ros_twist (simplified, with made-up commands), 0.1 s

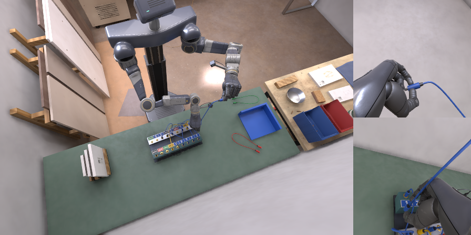R 566 119 1012, 17 18 -97, 89 -46 7, 14, tips 15 26 124, 15 67 125, 7 43 74, -10 40 66, -21 39 59. L 585 175 1433, 68 -47 -56, -50 26 -83, 2, tips 17 -34 106, 18 -57 108, 7 -46 62, -10 -43 55, -22 -42 51. Base. Camera 821 -166 2131, -32 13 -94, 35 94 1

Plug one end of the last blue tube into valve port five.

right_twist: {linear: {x: 0.000, y: 0.000, z: 0.000}, angular: {x: 0.00, y: 0.00, z: 0.00}}
right_gripper: {position: 0.015}
right_thumb: {thumb_x: 0.000, thumb_y: 0.000, thumb_z: 0.000}
right_index: {index_x: 0.000, index_y: 0.000, index_z: 0.000}
right_middle: {middle_x: 0.000, middle_y: 0.000, middle_z: 0.000}
right_ring: {ring_x: 0.000, ring_y: 0.000, ring_z: 0.000}
right_little: {little_x: 0.000, little_y: 0.000, little_z: 0.000}
left_twist: {linear: {x: 0.000, y: 0.000, z: 0.000}, angular: {x: 0.00, y: 0.00, z: 0.00}}
left_gripper: {position: 0.000}
left_thumb: {thumb_x: 0.000, thumb_y: 0.000, thumb_z: 0.000}
left_index: {index_x: 0.000, index_y: 0.000, index_z: 0.000}
left_middle: {middle_x: 0.000, middle_y: 0.000, middle_z: 0.000}
left_ring: {ring_x: 0.000, ring_y: 0.000, ring_z: 0.000}
left_little: {little_x: 0.000, little_y: 0.000, little_z: 0.000}
cmd_vel: {linear: {x: 0.000, y: 0.000}, angular: {z: 0.00}}
